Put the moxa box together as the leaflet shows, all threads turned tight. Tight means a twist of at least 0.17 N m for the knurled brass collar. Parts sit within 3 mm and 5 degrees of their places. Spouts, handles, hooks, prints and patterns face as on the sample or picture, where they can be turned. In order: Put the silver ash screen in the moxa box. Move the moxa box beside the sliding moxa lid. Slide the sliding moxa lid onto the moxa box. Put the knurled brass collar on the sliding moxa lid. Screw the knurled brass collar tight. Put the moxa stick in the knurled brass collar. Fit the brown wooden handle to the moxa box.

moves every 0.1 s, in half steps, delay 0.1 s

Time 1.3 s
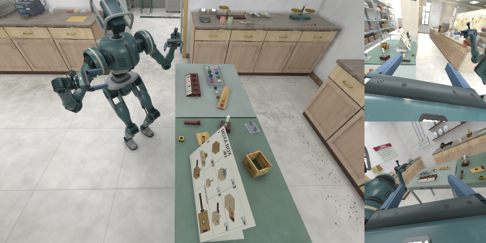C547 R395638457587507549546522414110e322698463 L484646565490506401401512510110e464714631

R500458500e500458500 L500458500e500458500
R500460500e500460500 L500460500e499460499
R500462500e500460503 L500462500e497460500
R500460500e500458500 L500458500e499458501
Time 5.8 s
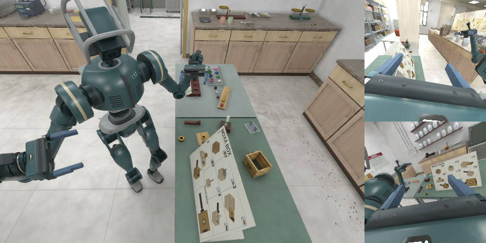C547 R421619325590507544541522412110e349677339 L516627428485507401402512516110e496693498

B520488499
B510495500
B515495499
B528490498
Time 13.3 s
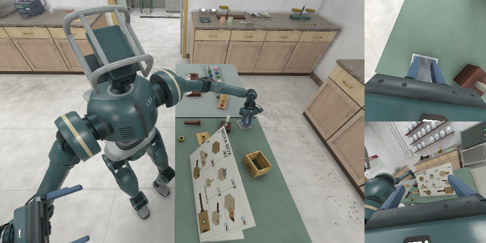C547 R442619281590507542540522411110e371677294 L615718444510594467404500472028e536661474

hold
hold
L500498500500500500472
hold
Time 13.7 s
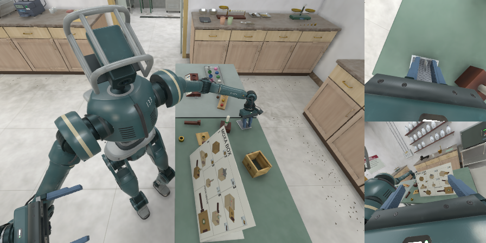C547 R442619281590507542540522411110e371677294 L616720443510594467404500472028e536661474

hold
hold
hold
hold
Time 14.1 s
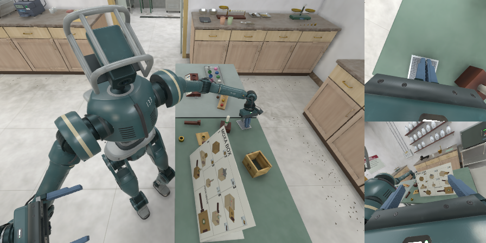C547 R442619281590507542540522411110e371677294 L616720443510594467404500472002e536661474

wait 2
L500490500
L500476500
L500456497
L498442490
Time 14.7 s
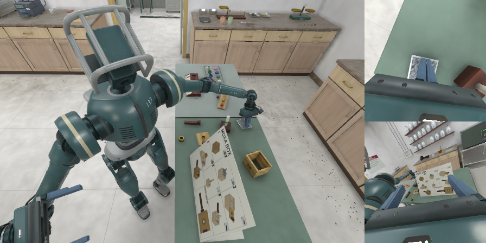C547 R442619281590507542540522411110e371677294 L616718443510594467404500472001e536660474

L497432472e504482507
L495434451
L496434432500498500500
L494436422
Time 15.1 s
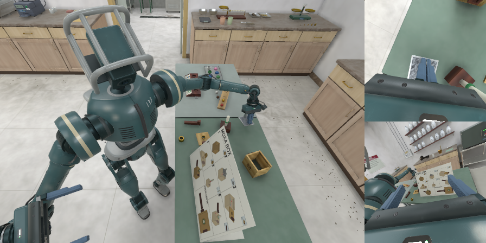C547 R442619282590507542540522411110e371678294 L615705438510594467404500472001e537656476

L493436418500498500500
L493438412
L493448410500498500500
L493458404
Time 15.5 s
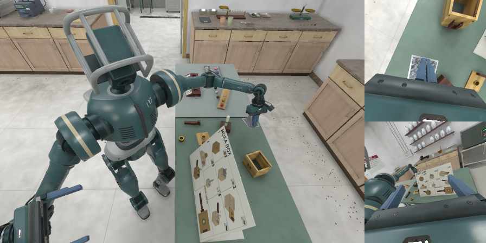C547 R442619282590507542540522411110e371677294 L613692421510594468404500470001e542650473

L491472400
L491482394499498499500
L491496394
L491506394499498499500e523544422
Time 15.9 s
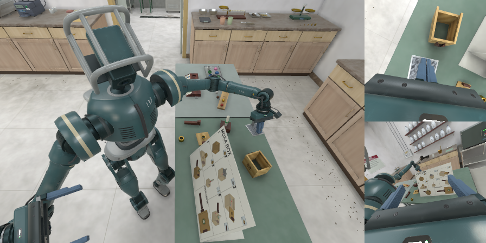C547 R442619282590507542540522411110e371677294 L612686401511594468405500469001e549652463

L491518397
L491526400500498500500
L493528410
L493526424499498499500
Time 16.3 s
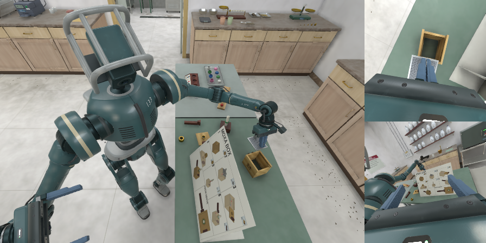C547 R442619281590507542540522411110e371677294 L610690377511594468405500467001e554661443

L495522445
L497514466
L498504484500498500500
hold
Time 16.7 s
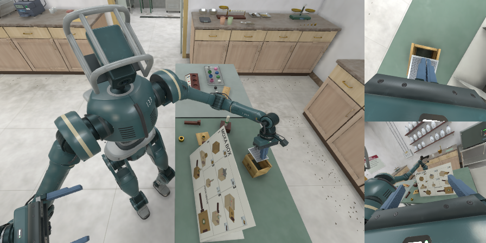C547 R442619281590507542540522411110e371677294 L609694367511594468406500467001e554663438

L500500500
hold
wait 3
L503504494
L505506489
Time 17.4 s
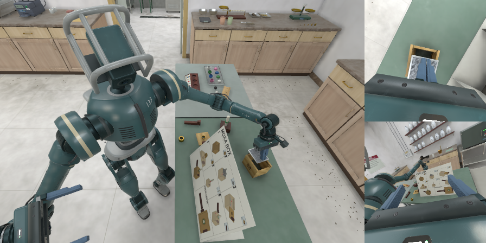C547 R442619281590507542540522411110e371677294 L609694366512594468406500466001e554663437

L508510486
L508510486
L508512486
L507514487
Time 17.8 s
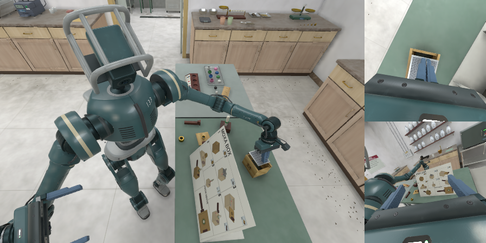C547 R442619281590507542540522411110e371677294 L610696363512594468406500466001e555663434

L504518490500498500500
L503518494
L501514499
L500512500
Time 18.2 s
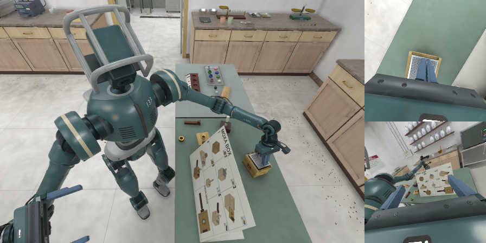C547 R442619281590507542540522411110e371677294 L611700361512594468406500465001e554664432

L500508500
L499508501
hold
hold
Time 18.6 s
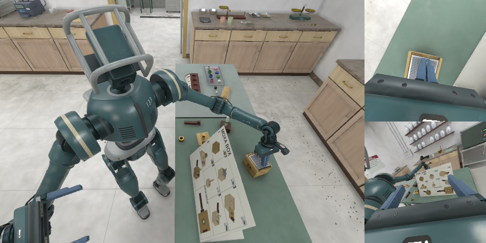C547 R442619281590507542540522411110e371677294 L611702361512594468406500465001e554665432

hold
hold
L501506501
L500512503
L499522501
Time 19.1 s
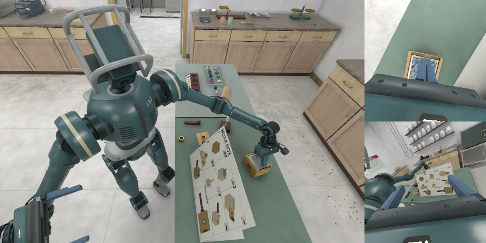C547 R442619281590507542540522411110e371677294 L611702362512594468406500465001e554665432

L499528501
L500538500
L499544499
L500542497
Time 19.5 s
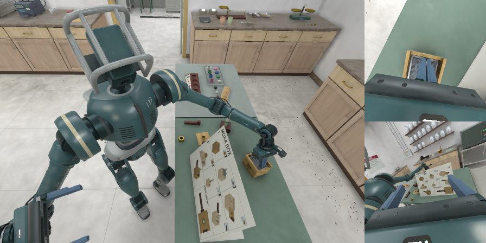C547 R442619281590507542540522411110e371677294 L611709362512594468406500465001e553667432

L499534499
L500524500
L500516500
L501508499
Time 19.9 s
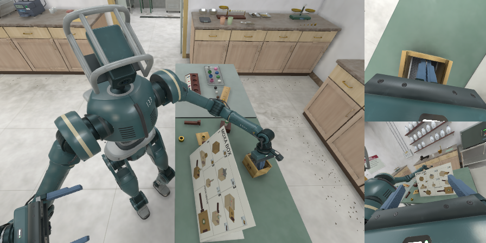C547 R442619281590507542540522411110e371677294 L611715362512594468406500465001e552669432

hold
hold
hold
L500500500499500501527
hold
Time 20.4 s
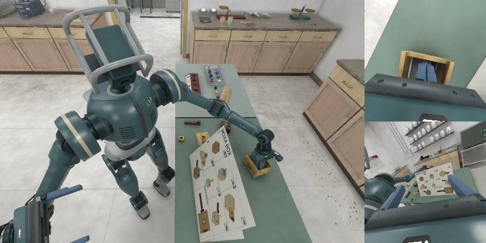C547 R442619281590507542540522411110e371677294 L611716362512594468406500465001e552669432

L500500500500500500500
hold
hold
hold
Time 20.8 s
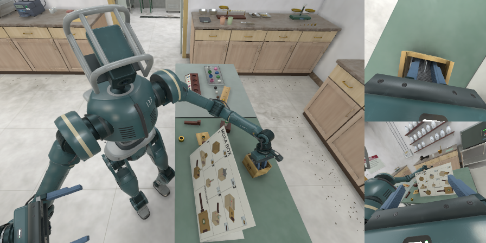C547 R442619281590507542540522411110e371677294 L611716361512594468406500465028e552669432

L500494503
L497482506e499502507
L495464514
L493446521499500499500
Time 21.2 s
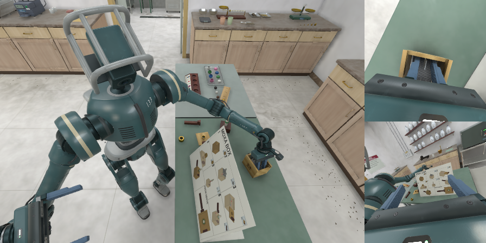C547 R442619281590507542540522411110e371677294 L611714362512594468406500465028e552669432

L488434533494498497500
L477438544489496497500
L468448553482494496540
L464464557476492493540
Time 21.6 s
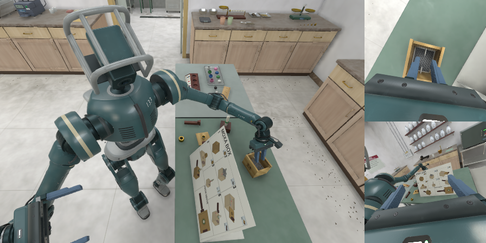C547 R442619281590507542540522411110e371677294 L607701370515592463407500463030e551666443

L463476559473492491540
L468490553472494492540
L477502544472498492540e441500579
L491522538473504491540e436534549
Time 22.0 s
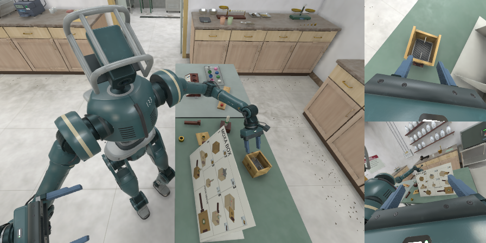C547 R442619282590507542540522411110e371677294 L600696381523582447409499459066e543661466

L505544532474508489540e438552524
L515548522480508489500
L513538512487506493500
L509522505493504496500
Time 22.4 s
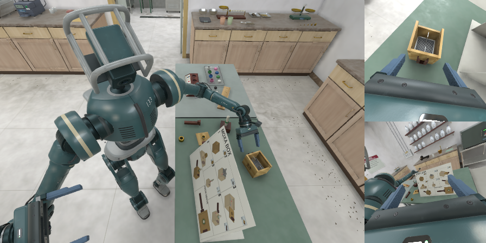C547 R442619282590507542540522411110e371677294 L601703386525570433407499464102e531669472

hold
L500504500
hold
hold
L500500497
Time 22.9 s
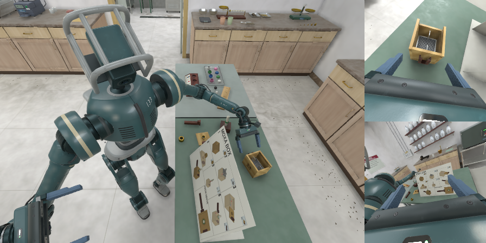C547 R442619281590507542540522411110e371677294 L602705387525568431406500465110e529671472

L504506490
L507512481500502500500
L509522473
L511526469
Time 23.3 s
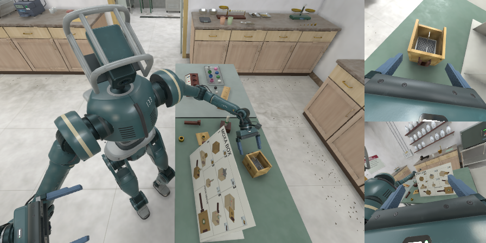C547 R442619281590507542540522411110e371677294 L603707384525568431406500466110e531672470

L512530467
L511528469
L508524474
L505520480
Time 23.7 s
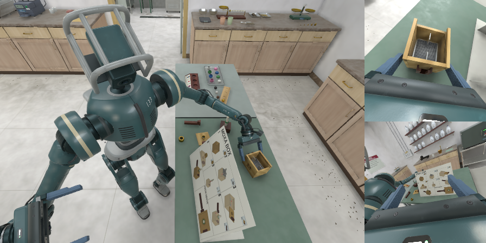C547 R442619281590507542540522411110e371677294 L605713378525568431406500466110e533675464

L504510490
L503504497
hold
L499500499500500500476
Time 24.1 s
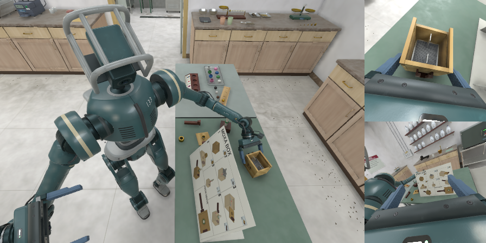C547 R442619281590507542540522411110e371677294 L606715376525568431406500466110e534677461

hold
hold
hold
hold
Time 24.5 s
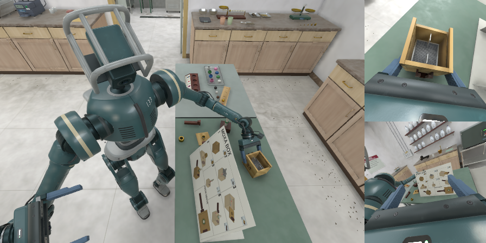C547 R442619281590507542540522411110e371677294 L606715376525568431406500466093e534677461

hold
hold
L500500500500500500490
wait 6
L500490500
L501478501
L501456501
L501438501
L501422501
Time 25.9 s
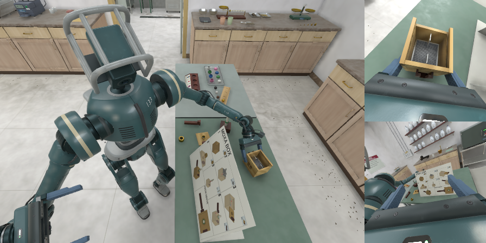C547 R442619281590507542540522411110e371677294 L606711376525568431406500466093e535675462

L501414501
L500410500e519470510
L500412500e520470505
L500420500e518472504
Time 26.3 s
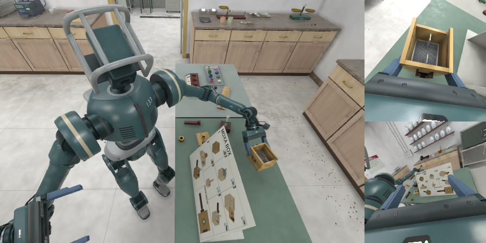C547 R442619282590507542540522411110e371677294 L606694376525568431406500466093e539668465

L503428500e517472503
L500450500500500500500e511480500
L500468500
L500486500
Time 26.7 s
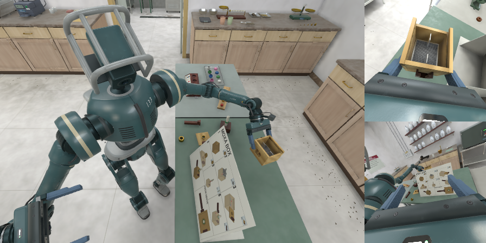C547 R442619281590507542540522411110e371677294 L606679376525568431406500466093e542663465

L500494500
hold
hold
hold
B497501505
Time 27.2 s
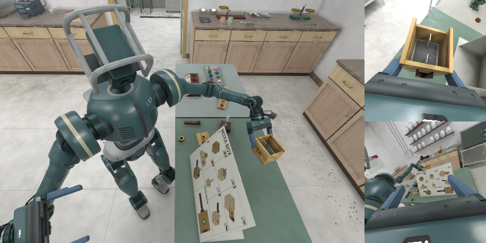C547 R442619281590507542540522411110e371677294 L606678376525568431406500466093e542662465

B489503519
B478505538
B469506553
B466506557
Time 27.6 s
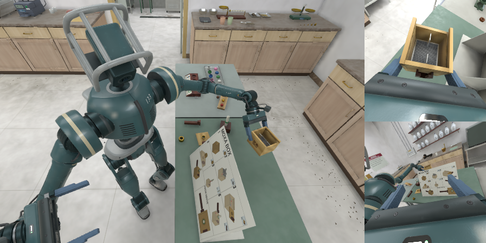C547 R447619287587507549546522414110e374677294 L604678393530568433409500459093e536662474

B470506551
B479504537
B490502518
B494504514
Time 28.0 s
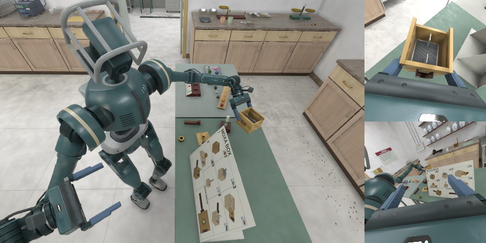C547 R454619300580507560557522421110e381677296 L595677425538568437415500447093e516662498

B489510526
B480516545
B474520556
B473520557
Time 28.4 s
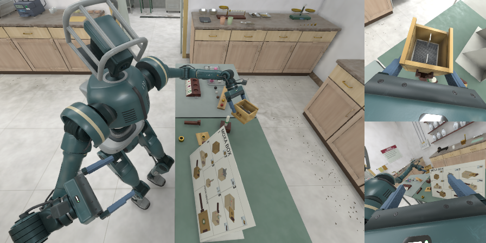C547 R462619309574507567564522427110e388677299 L591678447544568441420500440093e507662510

B477517549
B485510531
B494505514
B497507514
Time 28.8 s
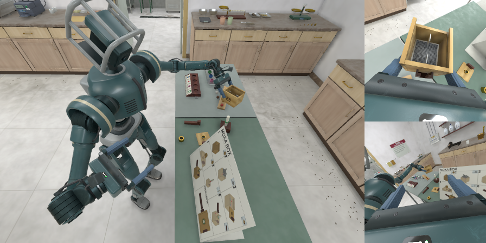C547 R469619324565507575573522435110e399677306 L581678477551568447428499431093e487662532

B494515528
B489523543
B486527552
B485527552
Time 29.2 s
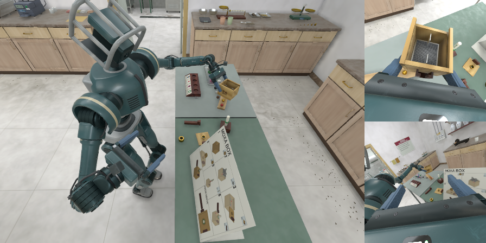C547 R478619336558507581578522442110e407677311 L575678498555568452434500425093e479662542

B487524546
B492517531
hold
hold
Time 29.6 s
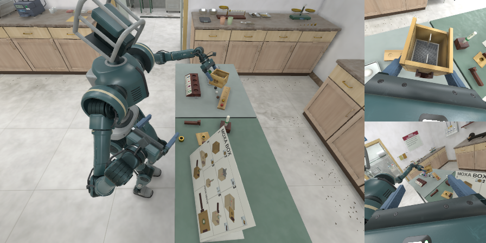C547 R486619354548507587585522451110e421677322 L564678526560568458444499417093e460662561

hold
hold
hold
hold
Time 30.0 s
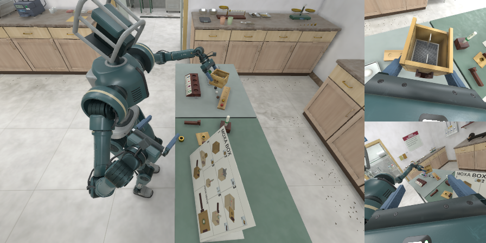C547 R486619353549507587584522451110e421677321 L565678524560568458443500418093e461662560

hold
hold
hold
R500502508497496497460 L499502496501504501500
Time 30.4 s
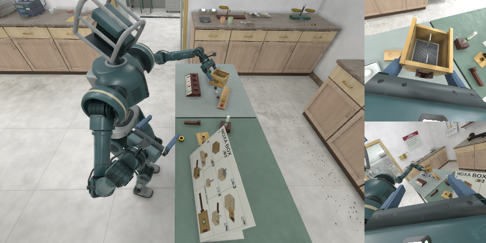C547 R486619353549507587584522451110e421677321 L565678525560568458443500418093e461662560

R502504518494492494460 L496502490504506501500
R504506537490486490460 L496504487504508501500
R507508551486480486460 L495504485504508501500
R510514562483476483460 L493506479504512504500
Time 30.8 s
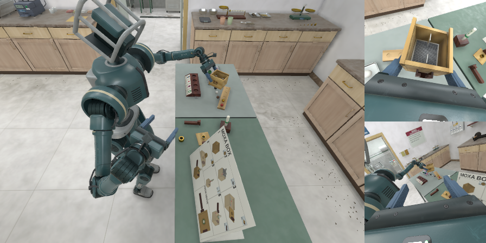C547 R487620358543510590589515456086e423677321 L564678523557570458440501420093e461662560

R511518566483474481460 L490510473507518504500
R513522568481474479460 L488510469507522504500
R513522568480472481468 L488512466507522504500
R515526568478472482500 L487512465509524505500
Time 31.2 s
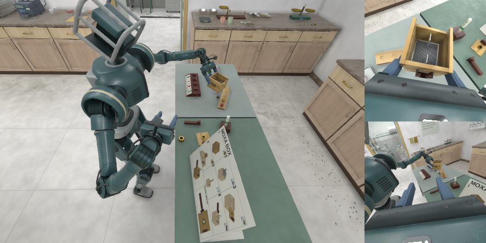C547 R489624372527517595596497473050e430676321 L562681517549574455430503429093e464661560

R518528565480474481500 L487512465509524505500
R520532563480474481500 L487510465506524506500
R520534560480472483500 L487510465504524504500
R522536560478472482500e567496526 L487510465504524504500
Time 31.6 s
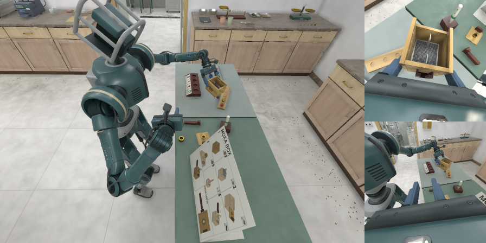C547 R493630386510529595598481495031e441674322 L559684510538579451419503442093e469662557

R525538560478474482500 L488512466504524504500
R527540559480474483500 L488512466504524504500
R526542556480472483500 L488510466503524503500
R529546553478472482500 L487510465501524504500
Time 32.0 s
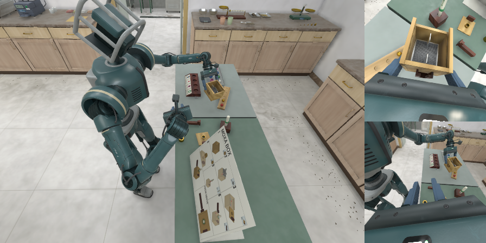C547 R498638399496543590594470518031e454672328 L557686503527582449410502457093e473663554

R531548552478472482500 L487510465500526503500
R532548550478474482500 L487510465500526503500
R533550549478472482500e547474526 L485510466500526503500
R533552546480472483500e543466519 L487510468499524504500
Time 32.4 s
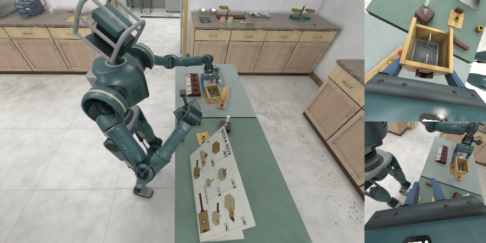C547 R505649410484557580583463542031e466670336 L554689495515583445403500475093e478665550

R536554543480474483500e541462518 L487510468499524504500
R537558539479474485500e543470527 L488510466497524503500
R537558536479472485500e542470532 L488510466496524501500
R540560533479472485500e540466533 L487510465496524501500
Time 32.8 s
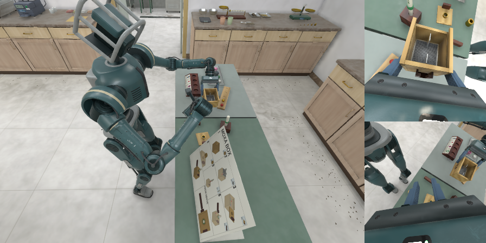C547 R512660419476571566568463564031e475663341 L551691488503582443400498492093e482667546

R542560529480472483500e537470539 L487510465494524503500
R542564526479472485500e535474542 L485510466494524503500
R540564522479472485500e535468539 L487510468494524503500
R543564516479470485500e532468542 L487508468493524502500
